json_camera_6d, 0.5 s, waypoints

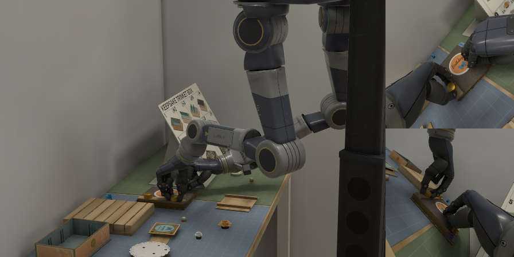R -28 186 1963, -62 78 2, -75 -58 -33, 0, tips 15 50 121, 25 52 126, 7 54 127, -10 41 61, -22 40 56. L -52 196 1875, 3 97 23, 82 11 -57, 18, tips 16 -31 124, 24 -63 125, 6 -64 124, -10 -41 65, -21 -39 59. Base. Camera 678, -2 -97 -24
{"right": {"position": [-0.028, 0.186, 1.963], "rotation": [0.246, 0.221, -0.944, -0.745, -0.580, -0.330], "gripper": 0.000, "thumb": [0.015, 0.050, 0.121], "index": [0.025, 0.052, 0.126], "middle": [0.007, 0.054, 0.127], "ring": [-0.010, 0.041, 0.061], "little": [-0.022, 0.040, 0.056]}, "left": {"position": [-0.052, 0.196, 1.875], "rotation": [0.577, -0.203, 0.791, 0.816, 0.108, -0.568], "gripper": 0.018, "thumb": [0.016, -0.031, 0.124], "index": [0.024, -0.063, 0.125], "middle": [0.006, -0.064, 0.124], "ring": [-0.010, -0.041, 0.065], "little": [-0.021, -0.039, 0.059]}, "base": [0.000, 0.000, 0.000]}

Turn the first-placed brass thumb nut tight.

{"right": {"position": [-0.027, 0.194, 1.966], "rotation": [0.244, 0.224, -0.944, -0.758, -0.563, -0.329], "gripper": 0.000, "thumb": [0.016, 0.047, 0.122], "index": [0.023, 0.045, 0.124], "middle": [0.006, 0.046, 0.123], "ring": [-0.010, 0.041, 0.061], "little": [-0.021, 0.040, 0.056]}, "left": {"position": [-0.055, 0.195, 1.874], "rotation": [0.984, -0.067, 0.163, 0.175, 0.229, -0.958], "gripper": 0.002, "thumb": [0.015, -0.045, 0.120], "index": [0.023, -0.055, 0.123], "middle": [0.006, -0.059, 0.122], "ring": [-0.010, -0.040, 0.059], "little": [-0.020, -0.039, 0.054]}, "base": [0.000, 0.000, 0.000]}
